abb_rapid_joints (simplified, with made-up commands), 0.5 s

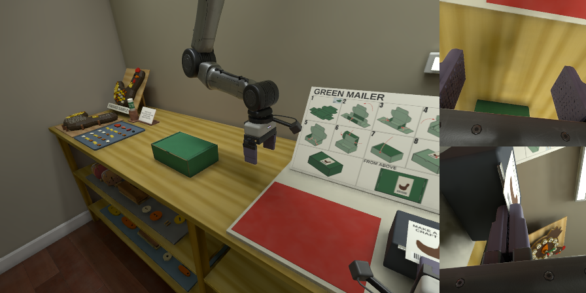R joints -25 37 -72 51 -123 -93 75, 6 -347 90, 95 30 -8, 7 2 100, 0. L joints -6 32 -88 116 -5 -84 15, 12 86 140, 0 0 -100, -96 -27 0, 94. Torso joints 752. Base. Camera -411 -368 478, 47 76 -45, 83 -55 -7
T_ROB_R: MoveAbsJ [-25.4,37.3,-72.4,51.0,-123.0,-92.7,75.1], v10, fine, tool0;
T_ROB_R: g_MoveTo 0.2;
T_ROB_L: MoveAbsJ [-6.0,32.1,-87.8,116.3,-5.1,-84.1,14.6], v10, fine, tool0;
T_ROB_L: g_MoveTo 94.0;
Set_torso [751.5];
Set_base [0.0,0.0,0.0];

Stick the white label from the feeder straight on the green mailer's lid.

T_ROB_R: MoveAbsJ [-27.0,40.5,-72.2,57.2,-122.6,-91.3,72.2], v50, fine, tool0;
T_ROB_R: g_MoveTo 0.0;
T_ROB_L: MoveAbsJ [-6.0,32.1,-87.8,116.4,-5.1,-84.2,14.6], v10, fine, tool0;
